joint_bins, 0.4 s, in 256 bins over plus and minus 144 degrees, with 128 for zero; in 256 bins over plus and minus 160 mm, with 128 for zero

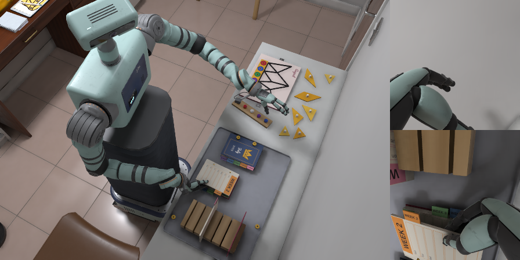R joints -13 3 -12 106 38 -63 159, 392 -127 49, 78 60 -17, -9 -17 -98, 0, tips 13 34 104, 20 44 105, 5 44 104. L joints 25 40 -29 97 11 -29 51, 593 199 228, 63 -20 -75, -72 22 -66, 81, tips 13 10 103, 18 -89 104, 3 -90 105. Torso joints 351. Base. Camera 547 -639 1438, -18 46 -87, 94 33 -2

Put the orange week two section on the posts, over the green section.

128 126 128 129 122 125 130 0 128 128 128 128 128 128 128 128 128 128 128 128 128 128 128 128 255 128 128 128 128 128 128 128 128 128 128 128 128 128
